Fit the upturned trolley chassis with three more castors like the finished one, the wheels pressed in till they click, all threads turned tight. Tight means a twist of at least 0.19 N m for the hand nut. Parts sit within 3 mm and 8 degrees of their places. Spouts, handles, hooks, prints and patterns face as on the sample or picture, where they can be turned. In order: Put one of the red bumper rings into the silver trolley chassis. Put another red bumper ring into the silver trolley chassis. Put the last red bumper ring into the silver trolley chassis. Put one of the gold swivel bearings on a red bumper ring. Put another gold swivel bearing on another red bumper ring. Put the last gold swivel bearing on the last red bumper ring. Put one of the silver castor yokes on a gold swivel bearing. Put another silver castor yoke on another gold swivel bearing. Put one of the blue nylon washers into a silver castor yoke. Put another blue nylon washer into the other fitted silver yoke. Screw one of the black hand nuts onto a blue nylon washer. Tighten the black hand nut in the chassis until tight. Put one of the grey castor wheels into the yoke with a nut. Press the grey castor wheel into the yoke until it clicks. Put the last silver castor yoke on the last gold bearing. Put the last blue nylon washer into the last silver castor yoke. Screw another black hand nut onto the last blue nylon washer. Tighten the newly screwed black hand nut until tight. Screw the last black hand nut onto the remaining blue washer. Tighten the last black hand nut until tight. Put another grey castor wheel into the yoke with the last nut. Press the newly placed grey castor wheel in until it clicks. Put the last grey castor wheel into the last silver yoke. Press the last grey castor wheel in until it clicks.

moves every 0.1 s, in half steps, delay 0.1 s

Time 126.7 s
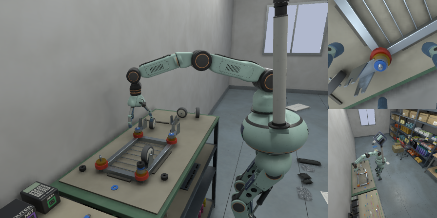C520 R460616528500600500401500490126t500431647i562536647m438536647e545539534

R542482401500448500500t500504500i490494500m509494500
R542482401500448500500t500505500i490494500m510494500
R542484401499448499500t500506500i489494500m510494500
R542484404500450497500t500508500i490494500m510494500
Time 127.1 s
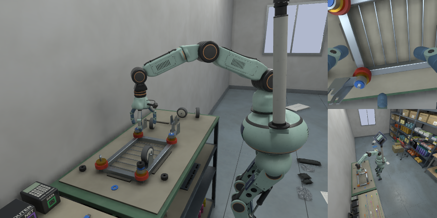C520 R469613506499600500412499452105t500437647i551529647m449530647e551528524

R542484401500448500500t500508500i490494500m510494500
R542486401500448500500t500508500i490494500m510494500
R540486402499448499500t500508500i490494500m510494500
R540490402499448499500t500508500i490494500m511494500
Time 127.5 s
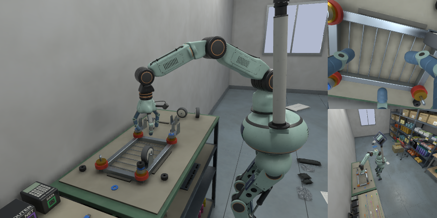C520 R477610484499600500437500422080t500446647i538522647m461523647e556524514

R542492401500448500500t500511500i491495500m510494500
R542496401500448500500t500512500i495497500m505497500
R540504402499448499500t500512500i497498500m504498500
R534530414499454499500t500502500i498499500
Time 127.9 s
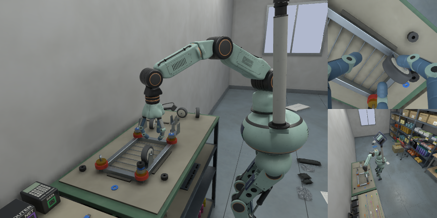C520 R486608463500600501472500404055t500459647i528516647m472516647e560524503

R531560428500462500500t500505498i491495497m510495497
R522584447500472500500t500505500i499500500m501500500
R516594464499482499500t500508498i492496497m508495497
R509580481497490500500t500502501i504502501m496502501
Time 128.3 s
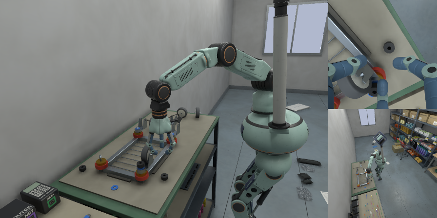C520 R493619447500600501501501400041t500467646i523513645m478513646e561532494

R506560489499494501500t500500501
R503530494t500499501
hold
hold
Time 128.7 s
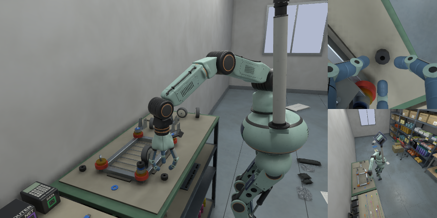C520 R494633444500600500507500400044t500469647i526515646m475515646e559539491

hold
hold
R499514501
R499528501
R499538499
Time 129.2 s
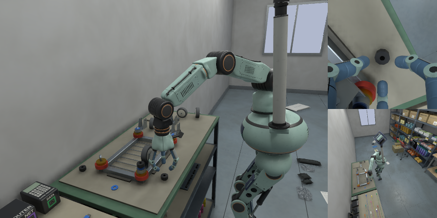C520 R494633444500600500506500400045t500469646i526515646m474515646e559539491

R499540499500498500500
R500534500
R500524500
R500516500
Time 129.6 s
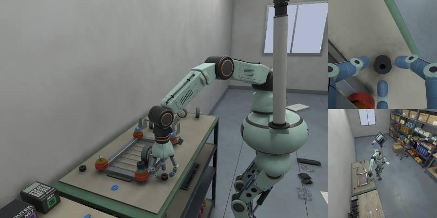C520 R494641444500600500507500400045t500469646i526515646m474515646e558544490

R500512500
hold
hold
hold
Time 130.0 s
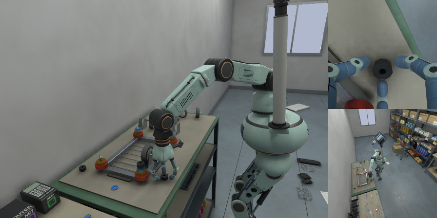C520 R494644444500600500507500400045t500469646i526515646m474515646e557545490

Rt500512500i490495500m510494500
hold
Rt500511500i490494500m510494500
Rt500502499i497498499m504498499
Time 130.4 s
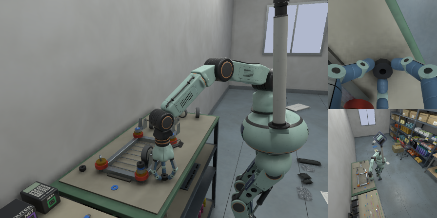C520 R494644444500600500507500400028t500479647i519512647m481511647e557545490

Rt500506497i492495496m508495495
Rt500510495i487492493m513492492
Rt500510495i487493493
hold
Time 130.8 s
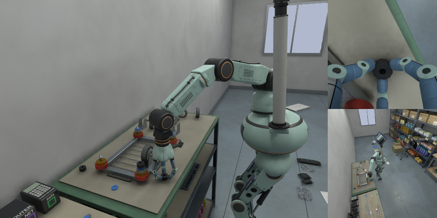C520 R494644444500600500507500400026t500479646i519511646m482510646e557545490

hold
hold
R501478507500498500500i489493494
R501458518500492500500
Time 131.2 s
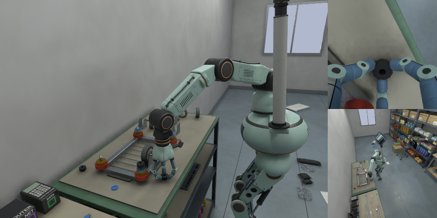C520 R494644444500600500508500400026t500479646i518511646m482510646e557545490

R505446547500478500500
R510446575500464500500
R512452592500456500500
R513460597500452497500
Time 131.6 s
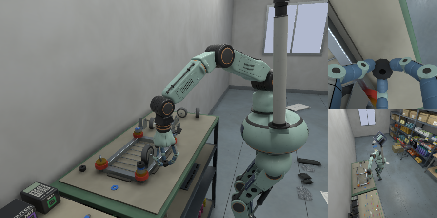C520 R495633456499600500527500404026t500479646i518510646m482510646e559532496

R512464598501452499500
R511466597500452500500
R513466597500452500500
R513466600501452499500
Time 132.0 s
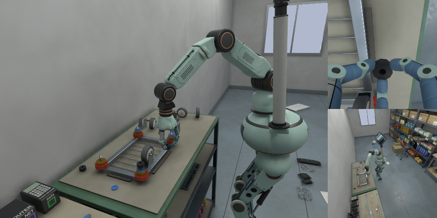C520 R498625477499600499559500420026t500479646i518510646m482510646e563517509

R512466598501450499500
R512466598501450499500
R512466598501452499500
R513466594501454499500
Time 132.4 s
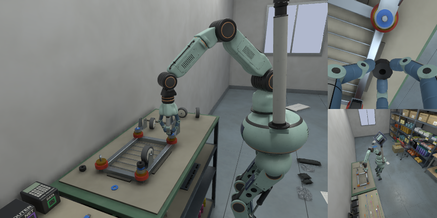C520 R501618498500600500584500446026t500479646i518510646m482510646e567506521

R510472578500460500500
R506480557500472500500
R505492528501486499500
hold
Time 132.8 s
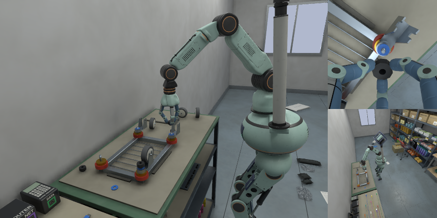C520 R504612514500600499595500469026t500479646i518510646m482510646e572500530

R500500500
hold
R500502500
R500512500501500501500
R500526500
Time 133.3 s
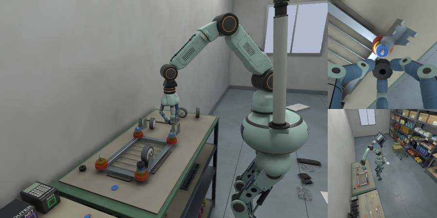C520 R504612514500600500595500470026t500479646i518510646m482510646e572500531

R500536500
R500540500
R500536500
R500528500
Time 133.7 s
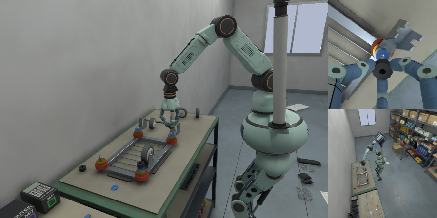C520 R504619514500600500595500470026t500479646i518510646m482510646e569503530

R500520500
R500514500
R500510500
R500510500
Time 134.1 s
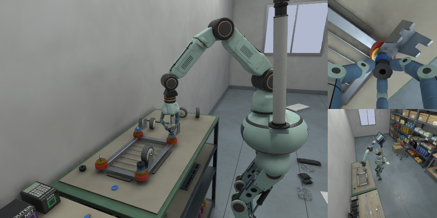C520 R504624514500600500595500470026t500479646i518510646m482510646e567505529

hold
hold
hold
hold
R500500500500506500500t500510496i487493494
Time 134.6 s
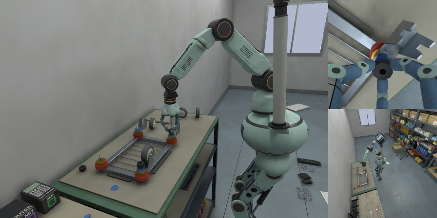C520 R504625514500600500595500470026t500479646i519510646m482510646e567505529

R500500500500542500500
R500502500500582500500
R500502500500602500500
R501500499500606500500
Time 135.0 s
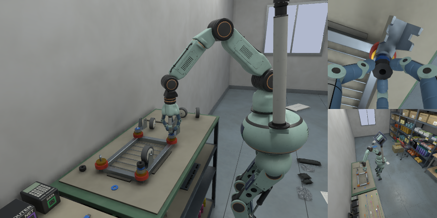C520 R504625514500600500576500435026t500479646i519510646m482510646e567505529

R501500499500604500500
R500502500500604500500
R500502500500606500500
R501500499500606500500
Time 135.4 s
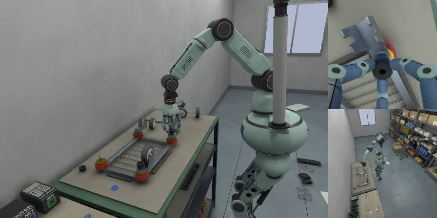C520 R504625514500600500508500400026t500479646i519510646m482510646e567505529

R501502499500606500500
R500502497500604500500
R499500499500604500500
R500502500500606500500
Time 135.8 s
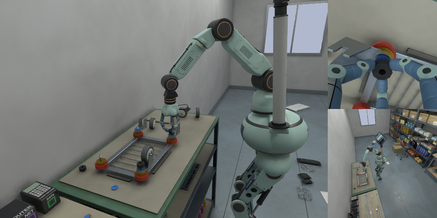C520 R504625514500600500435500424026t500479646i518510646m482510646e567505529

R501502499500606500500
R500500497500604500500
R499502499500606500500t500511495m513492493
R499502499500606500500
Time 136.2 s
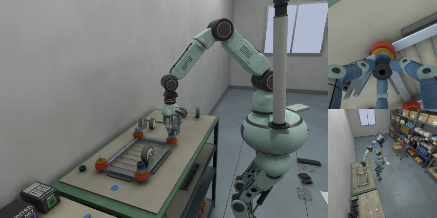C520 R504626514500600500400500493026t500479646i518510646m481510646e567506529

R500500500500606500500
R500500500500604500500
R499502499501606501500
R499502499501606501500
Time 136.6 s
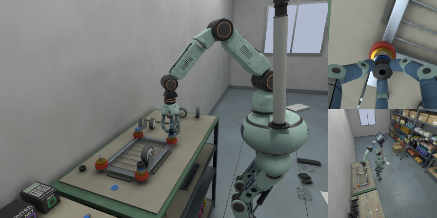C520 R504626514500600500425500566026t500479646i518511646m482510646e566506530

R500500500500604500500
R500500500500606500500
R499502499500604500500
R500500500500604500500
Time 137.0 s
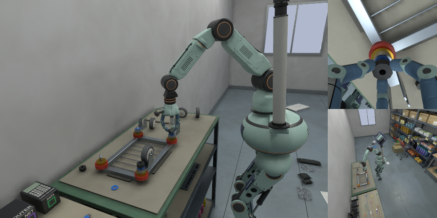C520 R504626514500600500493500600026t500480646i518511646m482510646e567506529

R500500500500606500500
R500502500501606499500
R501500499501606499500
R501500499501598501500
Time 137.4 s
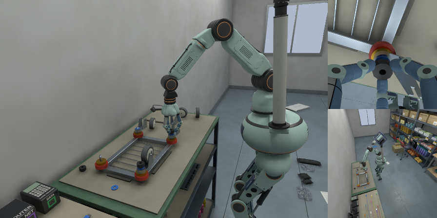C520 R504626514500600500566500575026t500480646i518511646m482510646e566506530

R500502500501560501500
R500500500500524500500
Rt500508497i489494495m510492496
Rt500507497i490495496m508493496
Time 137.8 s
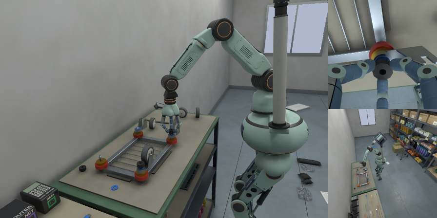C520 R504626514500600500589500546026t500480646i518511646m482511646e567506529

Rt500505498i493496497m506495497
Rt500502499i498499499m502499499
R499498499500498500500t500499500i501500500m500501500
R500494500500488500500t500497500i503501500m498502500
R499490501500472500500i502501500
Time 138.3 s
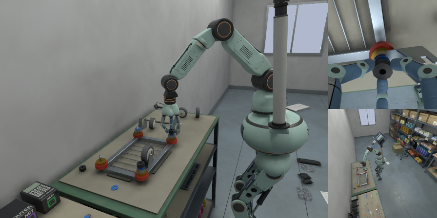C520 R504626514500600500589500546029t500478646i520511646m481511646e567506529

R499492501500436500500
R500496500500402500500
R500498500500386500500
R500498500499382499500m499500500
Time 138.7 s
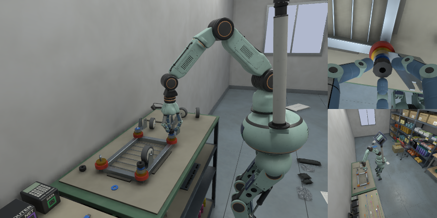C520 R504624514500600500560500580033t500476646i521512646m479512646e567505530

R500500500499380499500t500499500i501501500
R501502501500380500500t500498500m498501500
R500500500500380500500
R500500500500382500500
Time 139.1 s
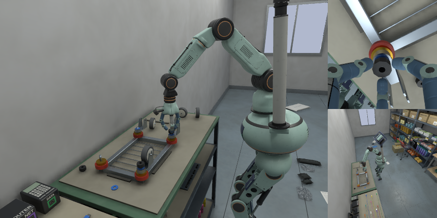C520 R504624514500600500476500597035t500475646i522513646m478512646e567505530

R500500500499380499500
R500500500499382499500t500500501
R500500500499382501500
R500500500499382501500
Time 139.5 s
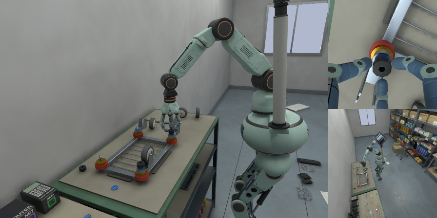C520 R504624514500600500409500542037t500474646i522513646m477513646e567505530

R500500500500382500500
R500500500500382500500
R500500500500382500500
R500500500500382500500
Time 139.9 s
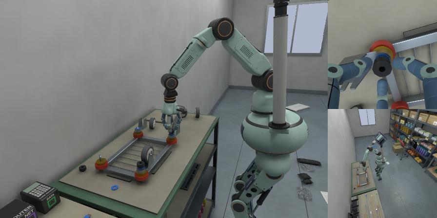C520 R504624514500600500410500456037t500474647i522513646m477513646e567505530

R500500500500382500500
R500500500500382500500
R500500500500382500500
R500500500500382500500
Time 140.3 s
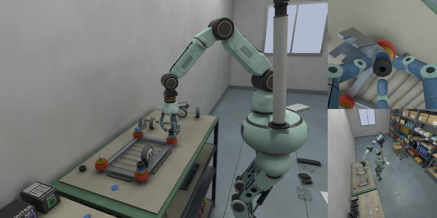C520 R504624514500600500477500403037t500474647i522513646m477513646e567505530

R500500500500382500500
R500500500500382500500
R500500500500382500500
R500502500500382500500
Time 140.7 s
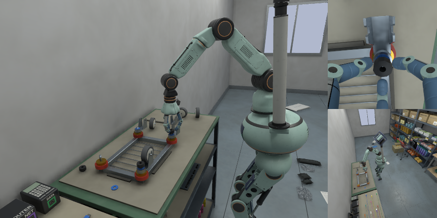C520 R504624514500600500560500420037t500474647i522513646m477513646e567505530

R500506500500380500500
R500508500500390500500
R500504500500430500500
R500502500
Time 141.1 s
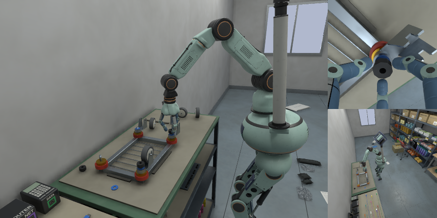C520 R504625514500600500600500494037t500474647i522513646m477513646e567505530

R500500500500496500500
hold
hold
R500500500500504500500t500506500i497498501m503498501
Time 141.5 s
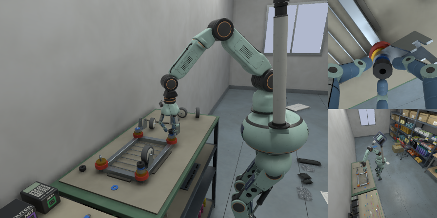C520 R504625514500600500600500506037t500474647i522513646m477513646e567505529

R500500500500508500500
Rt500506499i496498500m504498500
R500500500500504500500t500501500i495497500m505497500
R500500500500504500500t500501499i499499499m501499499
